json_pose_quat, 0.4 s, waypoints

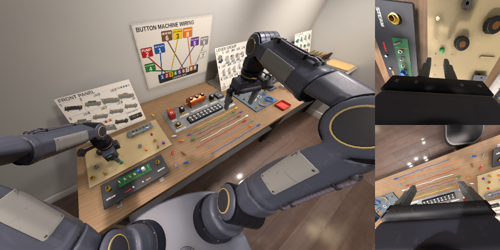R 381 -366 355, 0 0 -100, 0 100 0, 110. L 448 233 96, 0 0 -100, 97 24 0, 31. Base. Camera 46 -24 704, 62 -20 -75, -31 -95 0
{"right": {"position": [0.381, -0.366, 0.355], "rotation": [0.001, 0.000, -1.000, -0.001], "gripper": 0.110}, "left": {"position": [0.448, 0.233, 0.096], "rotation": [0.000, -0.616, -0.787, 0.002], "gripper": 0.031}, "base": [0.000, 0.000, 0.000]}

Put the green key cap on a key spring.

{"right": {"position": [0.381, -0.367, 0.355]}, "left": {"position": [0.461, 0.245, 0.059], "rotation": [-0.001, -0.617, -0.787, -0.001]}}
